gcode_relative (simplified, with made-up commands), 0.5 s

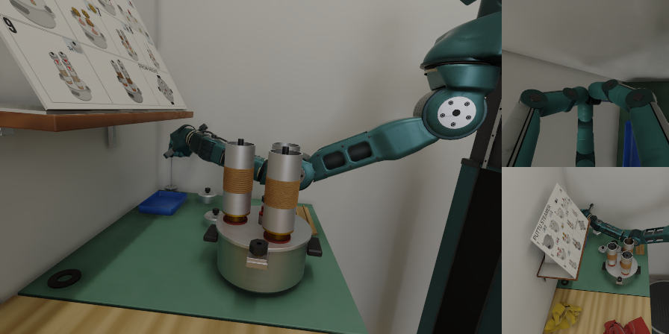R 783 -338 164, 64 -60 -48, -35 34 -88, 4, tips 0 -5 148, 11 6 151, -12 7 151. Base. Camera 470 569 341, 2 -97 -22, -100 -4 7

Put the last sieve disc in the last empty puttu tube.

G91 G1 X-35.6 Y26.1 Z24.6 A3.9 B-2.9 C7.3 S0.0
M100 (index) -1.3 0.7 -0.7
M100 (middle) 1.1 0.8 -0.5
